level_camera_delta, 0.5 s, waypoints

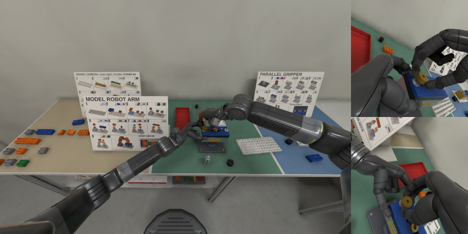R 148 477 400, 1 100 0, -61 1 79, 21, tips 15 29 124, 25 64 126, 7 65 125, -10 40 65, -21 39 59. L 146 516 402, 98 21 -1, -1 0 -100, 53, tips 15 -11 124, 24 -79 125, 6 -79 125, -10 -40 60, -21 -41 54. Base. Head 0 45. Camera 1469, 0 71 71, 100 0 0

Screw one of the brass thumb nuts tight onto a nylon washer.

R501500500500532501482t501510498i498494498m499495498r500500496l500501496 L500500500500500500485t501484498i499509499m500506499r500499497l500499497 B500500500 E500500
